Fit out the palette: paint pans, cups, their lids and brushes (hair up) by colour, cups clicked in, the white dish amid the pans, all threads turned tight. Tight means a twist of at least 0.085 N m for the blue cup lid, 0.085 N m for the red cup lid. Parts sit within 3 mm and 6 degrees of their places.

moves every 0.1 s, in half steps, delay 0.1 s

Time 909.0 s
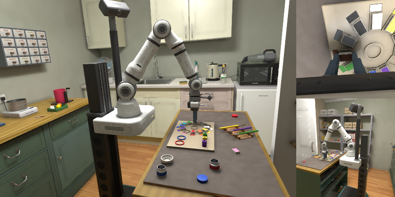C514 R567613531500600499469499405030e522474532

hold
R500500500
hold
R500502500
R501506498
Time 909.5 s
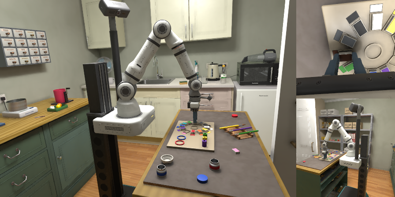C514 R567613531500600500469500405030e522474532

R501508498
R501508498
R500508500
R500506500
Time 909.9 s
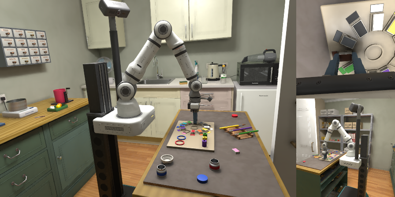C514 R567615530500600500469500405030e523475532

hold
hold
R500502500500500500510
R500502500500500500507
hold
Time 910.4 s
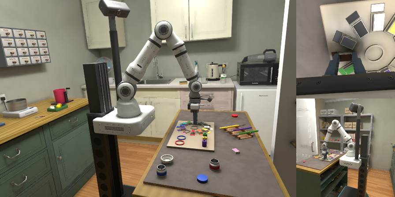C514 R567616530500600500469500405030e523475532

hold
hold
hold
R500490500
R501476498
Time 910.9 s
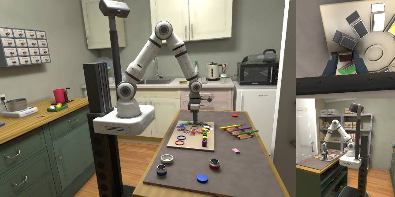C514 R567616530500600500469500405037e524475532

R505466480500498500500
R515466447500494500500
R525472419502490501509
R528484402502486501500
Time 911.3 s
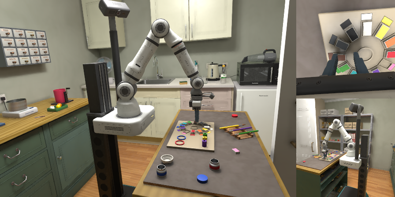C514 R570609523500600500471500404037e520473529

R528494398500484500500
R530498399498482499500
R530500399498482499500
R530500399500482500500
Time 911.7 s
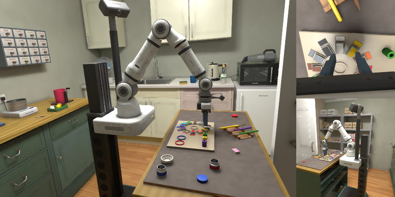C514 R576608502500600500483500401046e521475519

R528500398500482500500
R529500396498480499500
R529500396498480499500
R530500399500482500500
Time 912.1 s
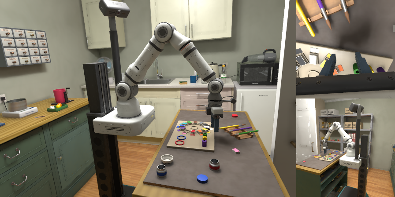C514 R582608480500600501497501400046e524480508

R530500399500482500500
R530502399498482499500
R529504401498484499500
R527510404498488499500
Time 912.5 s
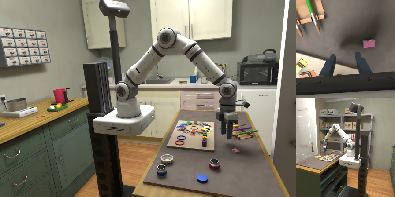C514 R589608456500600501512501401046e528490494

R523516422498492499500
R514522453
R505520480
hold
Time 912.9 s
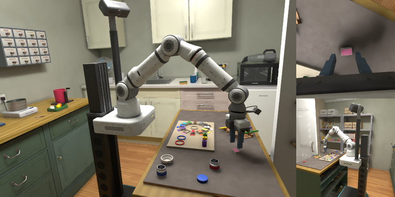C514 R593612445500600500515500401046e531497488

R500502500500500500500
hold
hold
R499506502
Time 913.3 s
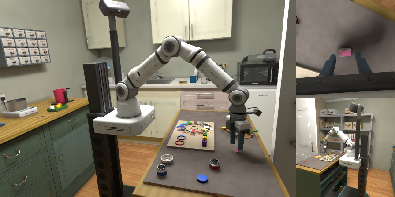C514 R593613445500600500515500401046e531498487

R499512502
R499520502500498500500
R500526500
R500524500
